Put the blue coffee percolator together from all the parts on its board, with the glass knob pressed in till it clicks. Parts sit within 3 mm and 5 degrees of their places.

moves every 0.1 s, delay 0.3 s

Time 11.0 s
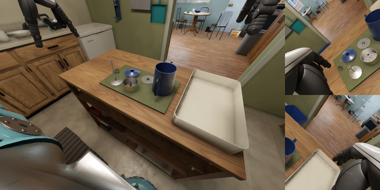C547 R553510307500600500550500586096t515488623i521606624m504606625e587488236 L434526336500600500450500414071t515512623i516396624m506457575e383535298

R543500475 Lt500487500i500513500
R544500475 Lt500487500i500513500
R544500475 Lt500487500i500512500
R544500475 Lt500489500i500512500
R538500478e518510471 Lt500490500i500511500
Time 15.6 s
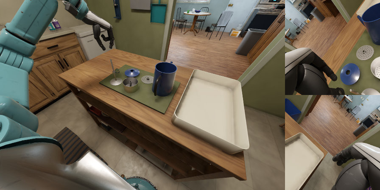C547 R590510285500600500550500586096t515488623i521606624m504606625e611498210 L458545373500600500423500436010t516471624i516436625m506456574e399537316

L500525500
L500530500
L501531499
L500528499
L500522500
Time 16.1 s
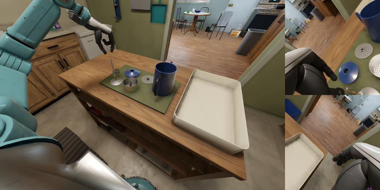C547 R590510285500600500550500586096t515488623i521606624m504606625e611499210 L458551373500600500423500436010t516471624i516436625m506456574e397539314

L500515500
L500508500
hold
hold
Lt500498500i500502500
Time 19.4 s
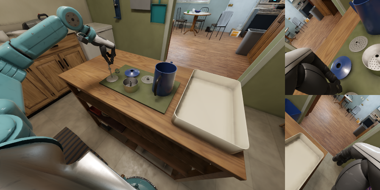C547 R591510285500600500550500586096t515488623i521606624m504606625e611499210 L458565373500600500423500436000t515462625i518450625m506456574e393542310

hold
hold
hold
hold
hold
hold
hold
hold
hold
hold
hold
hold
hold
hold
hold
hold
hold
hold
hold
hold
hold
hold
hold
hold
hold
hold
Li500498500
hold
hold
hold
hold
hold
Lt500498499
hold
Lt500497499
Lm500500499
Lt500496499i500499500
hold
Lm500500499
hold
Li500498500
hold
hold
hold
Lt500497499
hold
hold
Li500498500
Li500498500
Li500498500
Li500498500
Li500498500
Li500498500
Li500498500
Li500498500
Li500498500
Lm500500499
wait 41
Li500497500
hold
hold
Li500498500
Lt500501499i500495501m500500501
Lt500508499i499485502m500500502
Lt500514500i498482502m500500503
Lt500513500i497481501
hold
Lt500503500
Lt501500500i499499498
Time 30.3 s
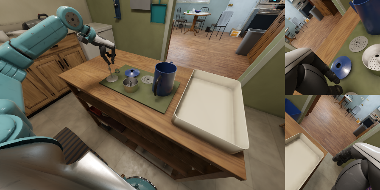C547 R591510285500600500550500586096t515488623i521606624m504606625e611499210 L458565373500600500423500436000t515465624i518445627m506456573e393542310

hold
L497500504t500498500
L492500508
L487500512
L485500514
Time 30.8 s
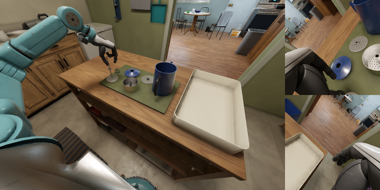C547 R591510285500600500550500586096t515488623i521606624m504606625e611499210 L458565373500600500423500436016t515475624i515431626m506456574e393542310

L486500513
L490500511
L494500508
L497500505
L498500502
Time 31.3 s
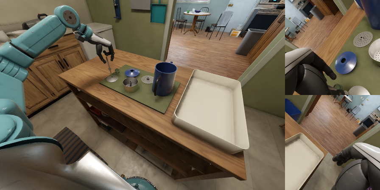C547 R591510285500600500550500586096t515488623i521606624m504606625e611499210 L452565379500600500423500436015t515474624i515432626m506456574e393542311

hold
Li500501500
Lt500497500i500504500
hold
Lt500497500i500504500
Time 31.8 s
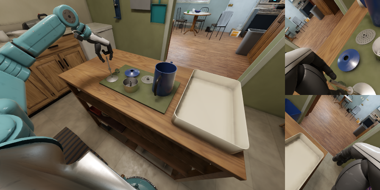C547 R591510285500600500550500586096t515488623i521606624m504606625e611499210 L450565381500600500423500436015t515474624i515432626m506456574e394542311

Lt500497500i500504500
Lt500497500i501504500
Li501504500
Lt500497500i501504500
Lt500497500i500504500
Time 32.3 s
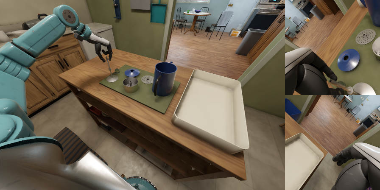C547 R591510285500600500550500586096t515488623i521606624m504606625e611499210 L450565381500600500423500436008t515470624i515437626m506456574e394542311

Lt500497500i500504500
Lt500497500i500505500
Lt500497501i501505500
Lt500497500i501505499
Lt500499500i501503499
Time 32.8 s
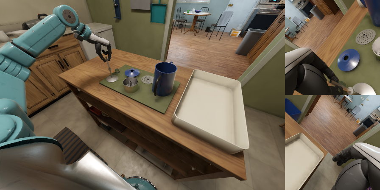C547 R590510285500600500550500586096t515488623i521606624m504606625e611499210 L450565381500600500423500436001t515466624i516443626m506456574e394542311

Lt501495498i501507497m500500498
Lt501491496i501510496m500500497
Lt501491497
Lt501491497m500500497
Lm500500497
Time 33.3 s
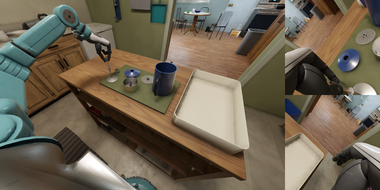C547 R590510285500600500550500586096t515488623i521606624m504606625e611499210 L450565381500600500423500436000t515465624i517446626m506456573e394542311

Lm500500497
Lm500500497
hold
L500497500m500500497
L501488500
L505479499m500500497
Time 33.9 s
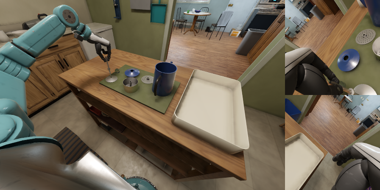C547 R591510285500600500550500586096t515488623i521606624m504606625e611499210 L450565381500600500423500436000t515464624i516446625m506456568e394542311

L511472496
L516468495
L520467494m500499498
L524467492
L531468489e520488513
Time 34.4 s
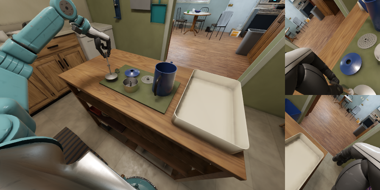C547 R591510285500600500550500586096t515488623i521606624m504606625e611499210 L452557381500600500423500436000t515464624i516446625m506456565e397541314

L536469488e523485514
L540470487
L542472487
L543473486
L543475485
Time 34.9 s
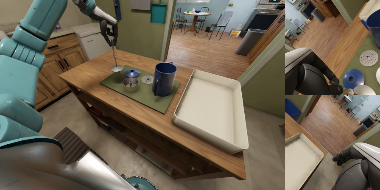C547 R591511285500600500550500586096t515488623i521606624m504606625e612499210 L466541376500600500423500436000t515464624i516446625m506455563e407536321

L544479484
L546484485
L547488485e532486505
L547492484e530488503
L547496484
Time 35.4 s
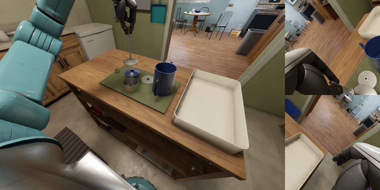C547 R591510285500600500550500586096t515488623i521606624m504606625e612499210 L489527368499600500423500436000t515464624i516446625m506455563e425528328

L547499485
L543499486
L536499487
L529500490500500499500
L523500492
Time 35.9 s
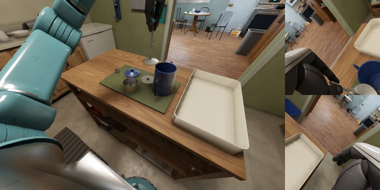C547 R591510285500600500550500586096t515488623i521606624m504606625e611499210 L511523360499600500423500436000t515464624i516446625m506455563e442521330

L517500494
L511500496
hold
L501500500
hold
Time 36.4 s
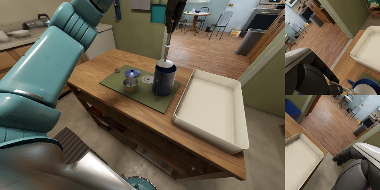C547 R591510285500600500550500586096t515488623i521606624m504606625e611499210 L528523355500600500423500436000t515464624i516446625m506455563e454519329

hold
L501514500501500500500
L501530500e487517505
L500545501501500499500t501490497i501508498
L500553500501500499500
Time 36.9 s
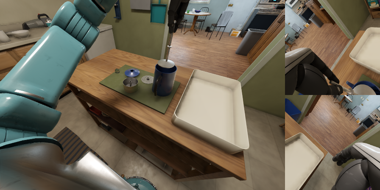C547 R591510285500600500550500586096t515488623i521606624m504606625e611499210 L530523354500600500423500436000t515464624i516446625m506455563e455519329

L500559500
L500557500
L500548500
L499538500
L500524500
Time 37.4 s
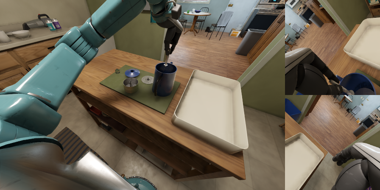C547 R591511286500600500550500586096t515488623i521606624m504606625e612499210 L531547354501600502423502436000t515464624i516446626m506455563e447534332

L500512500
L500505500
L499505500500500500500t501494498i501508497
Lt500498499i500503499
Lt500501500i500499500
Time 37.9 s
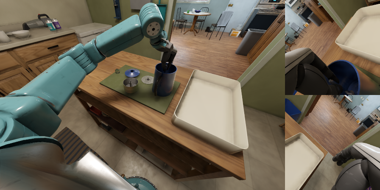C547 R591511285500600500550500586096t515488623i521606624m504606625e612499210 L531564354501600502423502436000t515463624i516446626m506455563e444544332

Lt500502500
Lt500502500i500498500
Lt500503500i500498500
Lt500506500i499493499m500500502
Lt500510500i499488499m500499504
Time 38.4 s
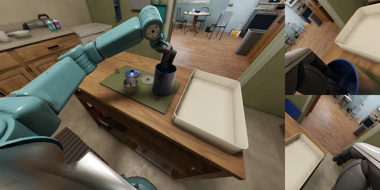C547 R591511286500600500550500586096t515488623i521606624m504606625e612499210 L530565354501600502423502436000t515464624i516444626m506455563e443544332

Lt500508501i499490500m500502507
Lt500504501i500494500m500501504
Lm500503505
Lt500499500m500501504
hold
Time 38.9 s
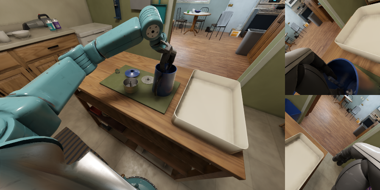C547 R591511285500600500550500586096t515488623i521606624m504606625e612499210 L530565354501600502423502436014t515473624i515434625m506455567e443544332

Lm500500502
Lm500499502
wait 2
L502499501499500504500t500498500i500502500
L503498502497500507500t500494499i500506499m500500499e513488501
L504497503496500509500t500499500i500502500m499500500
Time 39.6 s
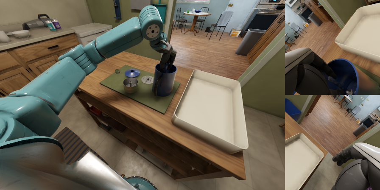C547 R591511285500600500550500586096t515488623i521606624m504606625e612499210 L530565354501600502423502436014t515474624i516432626m507457574e443544332

L504498503496500509500t500495499i500505499m500500499
Lt500501500i499499500m500500501
L500499500499500502500
hold
Lt500497501i500504501
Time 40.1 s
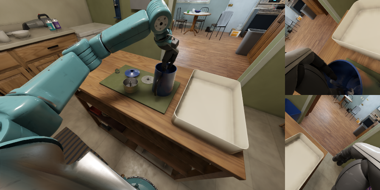C547 R591511285500600500550500586096t515488623i521606624m504606625e612499210 L531564355490599497424490436009t515471624i516436625m506457573e450539332

hold
Li501505500
Lt500495500i501508500
Lt500495500i501507500
Lt500495500i501507500
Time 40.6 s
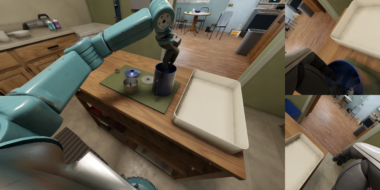C547 R591511285500600500550500586096t515488623i521606624m504606625e612499210 L531564355488599496424488436007t515469625i515438626m506457574e451539332

Lt500495500i501506499
Lt500496499i501506498
Lt501492497i502510497m500500497
Lt501490496i502511496
Lm500500497
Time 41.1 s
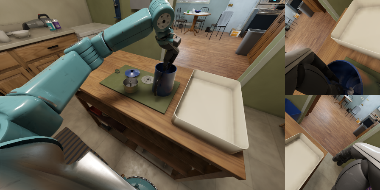C547 R591511285500600500550500586096t515488623i521606624m504606625e612499210 L531564355488599496424488436000t515465625i516444627m506457574e451539332

Lt501488496i501512496m500500497
Lt501489497m500500497
hold
Lm500500497
hold
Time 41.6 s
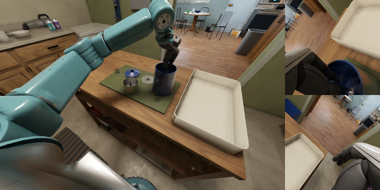C547 R591511285500600500550500586096t515488623i521606624m504606625e612499210 L531564355488599496424488436000t515464624i517446626m506457571e451539332

L500498500500500499500i502511496m500500497
L500496500501500498500
L499495499501500496500m500500497
L498495499502500495500
L497496499502500494500
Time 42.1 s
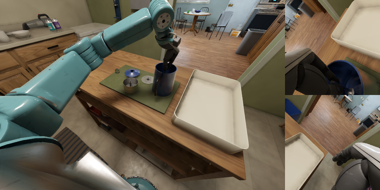C547 R591511285500600500550500586096t515488623i521606624m504606625e612499210 L531563355489599496424489436000t515465625i516447626m507457566e451539332

L498496499502500494500m500499499
L499498499501500495500
L499499499
hold
L500500500
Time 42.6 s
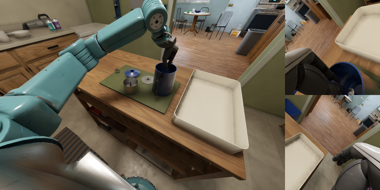C547 R591511285500600500550500586096t515488623i521606624m504606625e612499210 L531561355498600500423498436000t515464625i516447626m507456563e446540332

hold
hold
L501501501
L501502502
L501503502
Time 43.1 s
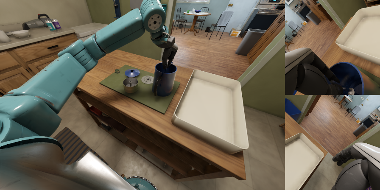C547 R591511285500600500550500586096t515488623i521606624m504606625e612499210 L531561355500600500423499436000t515464625i516447626m507456563e445541332

L500504501t502488496m500499499
L500506500
L500506500501500499500
L500505500
L500504500500500500500t501491498i501508498
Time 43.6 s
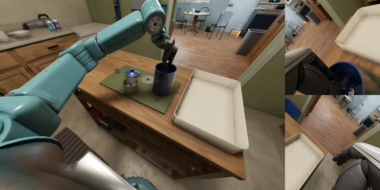C547 R591511285500600500550500586096t515488623i521606624m504606625e612499210 L531563355500600499423499436000t515464625i516447626m507455563e445541332

Lt500497499i500503499
Lt500501500i500499500
Lt500501500
Lt500502500i500498500
Lt501502500i500498500
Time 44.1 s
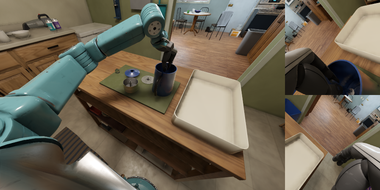C547 R591511285500600500550500586096t515488623i521606624m504606625e612499210 L531564355500600500423500436000t515464625i516446626m507455562e444543332

Lt500506499i499493499m500500502
Lt501510500i499487500m500503504
Lt500509500i499489500m500501505
Lt500505500i499493500m500501508
Lt500501500
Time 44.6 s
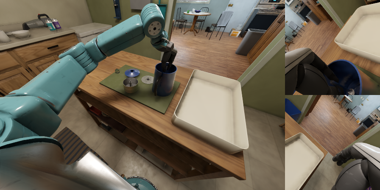C547 R591511285500600500550500586096t515488623i521606624m504606625e612499210 L531565355500600500423500436006t515469624i516442626m507455563e444543332

Lt500498500
Li500501500m500500502
Lm500500502
hold
Lm500500502
hold
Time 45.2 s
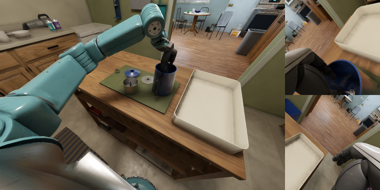C547 R591511285500600500550500586096t515488623i521606624m504606625e612499210 L531565355500600500423500436015t515474625i515432626m507457572e444543332

hold
L500487500
L497474500
L486468500
L473471501
L459484502
L450500503
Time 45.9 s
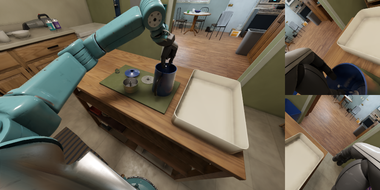C547 R591511285500600500550500586096t515488623i521606624m504606625e612499210 L531559355500600500423500436014t515474625i515433626m507457574e445540332

L449515503
L452524502e449511486
L456531502
L459536502
L462539502
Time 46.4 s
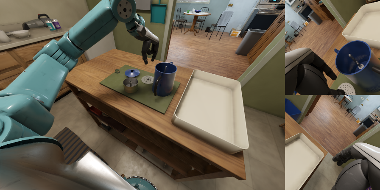C547 R591511285500600500550500586096t515488623i521606624m504606625e612499210 L507556357500600500423500436014t515474625i515433626m507457574e427540330

L465540501
L474536501
L483528501
L492516500
hold
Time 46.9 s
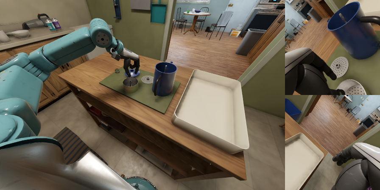C547 R590510285500600500550500586096t515488623i521606624m504606625e612499210 L487575357500600500423500436014t515474625i515433626m507457574e404546319

hold
hold
L500508501
L500516500
L500519500
L500515500
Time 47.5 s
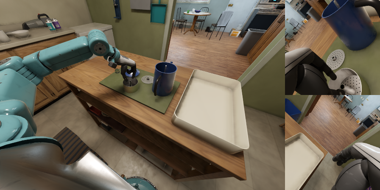C547 R591510285500600500550500586096t515488623i521606624m504606625e611499210 L484581357500600500423500436014t515474625i515433626m507457574e399547315

L500509500
hold
hold
Lt500497500i500505500
Lt500494500i501507500
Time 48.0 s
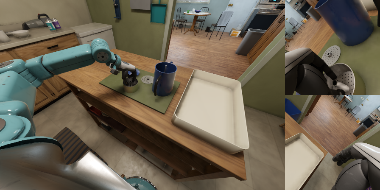C547 R590510285500600500550500586096t515488623i521606624m504606625e611499210 L484588358500600500423500436014t515474625i515433626m507457574e398549314

Li501507500
Lt500495500i501507500
Lt500495500i501507500
Lt500495500i501507500
Lt499499500i500503499
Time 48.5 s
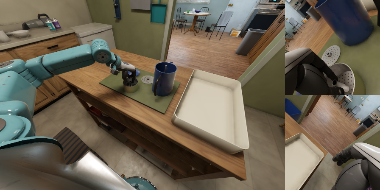C547 R591510285500600500550500586096t515488623i521606624m504606625e611499210 L484588358500600500423500436006t516469625i516439626m507457574e398549314

Lt500495498i501507497m500500499
Lt501491496i502511495m500500497
Lt501487495i502513495
Lm500500497
Lm500500497
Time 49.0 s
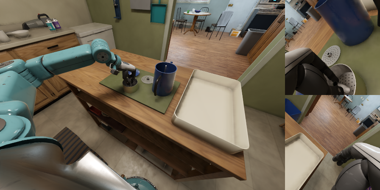C547 R590510285500600500550500586096t515488623i521606624m504606625e611499210 L484588358500600500423500436002t515467625i516443626m507457574e398549315

Lm500500497
Lt502488497m500500497
hold
Lm500500497
L500495500
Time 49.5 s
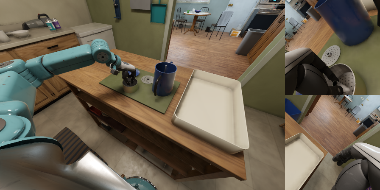C547 R591510285500600500550500586096t515488623i521606624m504606625e611499210 L484588358500600500423500436001t515466624i516444626m507456569e398549314

L501487500
L503475500m500500497
L505463500
L508455499
L512452499m500499499e518487514
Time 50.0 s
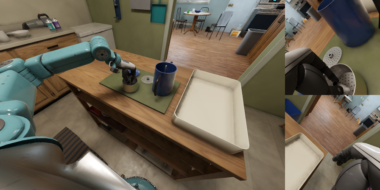C547 R591510285500600500550500586096t515488623i521606624m504606625e611499210 L484585358500600500423500436001t515466624i516444626m507456566e398548315

L516451499
L519452499
L523457498
L528462498
L534471498
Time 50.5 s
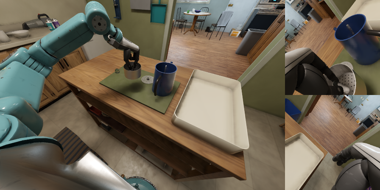C547 R591510285500600500550500586096t515488623i521606624m504606625e611499210 L489563357500600500423500436002t516466624i516444626m507456563e406543321

L541482497
L546492497
L548498497e540491508
L546502497
L540505497
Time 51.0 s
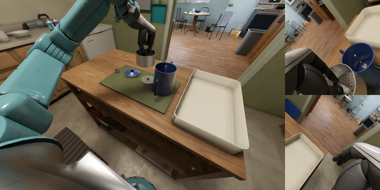C547 R591510285500600500550500586096t515488623i521606624m504606625e611499210 L507545356500600500423500436002t516466624i516444626m507455563e426536329

L531505497
L520503498
L510500499
L503500500
hold
